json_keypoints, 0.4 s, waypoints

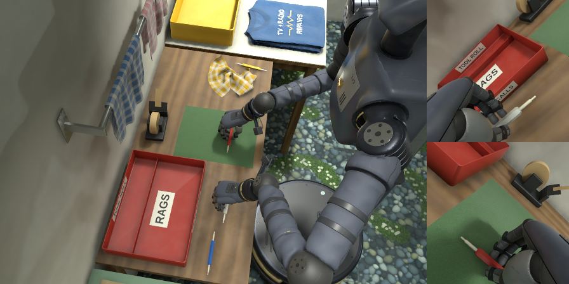R 412 -113 796, 0 0 -100, 100 6 0, 10, tips 16 34 125, 21 60 126, 4 58 126, -12 54 121, -28 55 109. L 402 195 890, 0 0 -100, -98 22 0, 9, tips 15 -33 125, 21 -58 125, 3 -56 125, -12 -53 122, -28 -53 109. Base. Camera 427 765 2099, 3 -54 -84, -99 -10 3
{"right": {"points": [412.0, -113.3, 915.9, 396.7, -113.6, 796.0, 426.4, -111.9, 795.9], "thumb": [16.4, 34.0, 125.0], "index": [21.3, 59.9, 125.6], "middle": [3.6, 57.8, 125.7], "ring": [-12.2, 54.3, 121.5], "little": [-27.8, 54.7, 109.2]}, "left": {"points": [402.2, 195.4, 1009.7, 388.4, 198.5, 889.7, 416.3, 192.3, 889.8], "thumb": [15.4, -33.4, 124.8], "index": [21.4, -57.7, 125.4], "middle": [3.4, -56.1, 125.3], "ring": [-12.5, -52.8, 121.6], "little": [-27.6, -52.7, 109.3]}, "base": [0.0, 0.0, 0.000]}

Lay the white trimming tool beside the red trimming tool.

{"right": {"points": [412.0, -113.3, 915.4, 391.3, -113.9, 795.5, 431.5, -111.6, 795.4], "thumb": [15.9, 28.7, 124.9], "index": [21.3, 64.0, 125.6], "middle": [3.7, 64.3, 125.6], "ring": [-12.2, 62.7, 121.4], "little": [-27.8, 63.6, 109.1]}, "left": {"points": [402.3, 195.3, 1009.8, 392.7, 197.5, 889.8, 412.2, 193.1, 889.8], "thumb": [14.0, -44.6, 121.6], "index": [21.1, -51.7, 123.4], "middle": [3.9, -52.8, 123.6], "ring": [-12.1, -52.2, 121.6], "little": [-27.4, -53.2, 109.3]}}
